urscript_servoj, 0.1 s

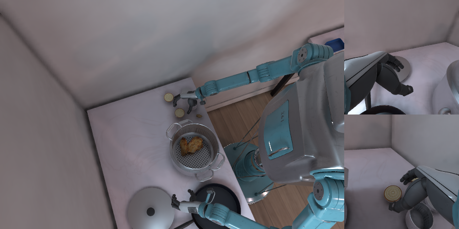R joints 11 22 -24 74 13 -28 61, 505 -221 53, 24 49 -84, 89 -45 0, 72, tips 15 3 124, 21 90 125, 4 90 125. L joints 3 35 -21 95 24 -33 64, 476 250 130, 27 -56 -78, -90 -43 0, 59, tips 15 -10 124, 21 -84 125, 4 -84 125. Torso joints 480. Base. Camera 513 338 1380, 3 -36 -93, -100 -8 0
servoj([0.1915, 0.3756, -0.4188, 1.2961, 0.2336, -0.4962, 1.0724]) # right
rq_move(64) # right
set_thumb([0.015, 0.003, 0.124]) # right
set_index([0.021, 0.090, 0.125]) # right
set_middle([0.004, 0.090, 0.125]) # right
servoj([0.0449, 0.6108, -0.3599, 1.6666, 0.4266, -0.5740, 1.1099]) # left
rq_move(99) # left
set_thumb([0.015, -0.010, 0.124]) # left
set_index([0.021, -0.084, 0.125]) # left
set_middle([0.004, -0.084, 0.125]) # left
set_torso([0.480])
set_base([0.000, 0.000, 0.0000])

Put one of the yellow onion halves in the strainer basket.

servoj([0.2363, 0.3051, -0.4268, 1.1567, 0.1926, -0.4282, 1.0606]) # right
rq_move(102) # right
set_thumb([0.015, 0.012, 0.124]) # right
set_index([0.021, 0.081, 0.125]) # right
set_middle([0.004, 0.082, 0.125]) # right
servoj([0.0449, 0.6112, -0.3601, 1.6666, 0.4279, -0.5729, 1.1097]) # left
set_middle([0.004, -0.083, 0.125]) # left
set_base([0.000, 0.000, 0.0001])
